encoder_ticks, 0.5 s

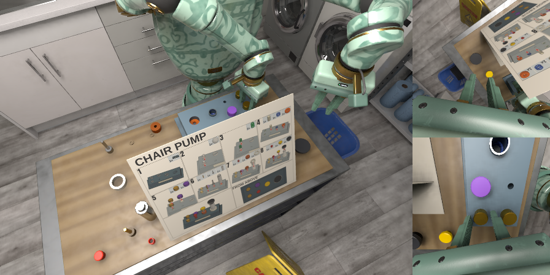R joints 130 -14 -129 101 138 -52 167, 360 67 81, 0 0 -100, -91 -42 0, 38. L joints 106 32 -79 82 145 -134 67, 540 186 255, 0 -1 -100, -55 -84 1, 24. Torso joints 320. Base. Camera 817 -162 729, -48 8 -87, 22 98 -3
3527,1894,586,3197,3614,1457,3948,38,3252,2415,1146,2982,3693,528,2813,24,320,0,0,2048

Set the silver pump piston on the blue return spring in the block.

3589,2006,586,3304,3610,1448,3928,28,3252,2414,1145,2981,3693,528,2814,24,320,0,0,2048
